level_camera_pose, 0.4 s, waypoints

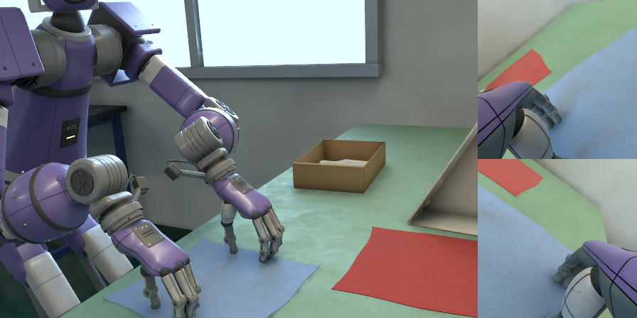R -135 413 696, 0 100 0, 82 0 -58, 50, tips 15 14 124, 21 79 125, 4 80 125, -13 80 122. L -14 412 867, 0 100 0, -82 0 58, 52, tips 15 -13 124, 21 -80 125, 4 -80 126, -13 -81 122. Base. Camera 1228, -2 27 96, 100 8 0
R466603424500600500582500442050t500500500i500500500m500500500r500500500 L496603467500600500418500558052t500500500i500500500m500500500r500500500 B500500500

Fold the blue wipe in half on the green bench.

R466604424500600500582500442050 L496604467500600500418500558053
